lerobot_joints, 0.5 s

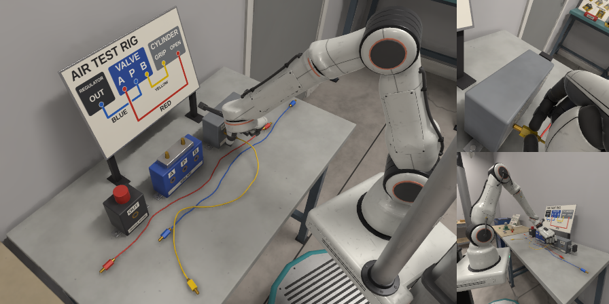R joints -37 18 121 -73 55 128, 556 199 49, 21 12 -97, 55 -84 1, 0, tips 25 50 155, 26 78 157, 9 64 88, -15 62 79, -32 60 72. Torso joints 530. Base. Camera -209 670 957, 58 -34 -74, -51 -86 0
{"j1.pos": -37.2, "j2.pos": 18.2, "j3.pos": 121.5, "j4.pos": -72.9, "j5.pos": 55.0, "j6.pos": 127.9, "grip.pos": 0, "thumb_x.pos": 25.2, "thumb_y.pos": 49.9, "thumb_z.pos": 154.8, "index_x.pos": 26.4, "index_y.pos": 78.4, "index_z.pos": 156.7, "middle_x.pos": 9.3, "middle_y.pos": 64.3, "middle_z.pos": 88.0, "ring_x.pos": -14.8, "ring_y.pos": 61.6, "ring_z.pos": 78.7, "little_x.pos": -31.7, "little_y.pos": 59.6, "little_z.pos": 71.5, "t1.pos": 530.0, "forward.pos": 0.0, "left.pos": 0.0, "turn_left.pos": 0.0}

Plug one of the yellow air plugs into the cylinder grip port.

{"j1.pos": -37.1, "j2.pos": 18.5, "j3.pos": 120.8, "j4.pos": -72.7, "j5.pos": 55.2, "j6.pos": 127.4, "grip.pos": 0, "thumb_x.pos": 29.5, "thumb_y.pos": 69.6, "thumb_z.pos": 144.5, "index_x.pos": 30.0, "index_y.pos": 60.9, "index_z.pos": 145.8, "middle_x.pos": 9.3, "middle_y.pos": 64.3, "middle_z.pos": 88.3, "ring_x.pos": -15.1, "ring_y.pos": 61.7, "ring_z.pos": 78.4, "little_x.pos": -30.8, "little_y.pos": 59.6, "little_z.pos": 71.7, "t1.pos": 530.0, "forward.pos": -0.1, "left.pos": -0.1, "turn_left.pos": 0.0}
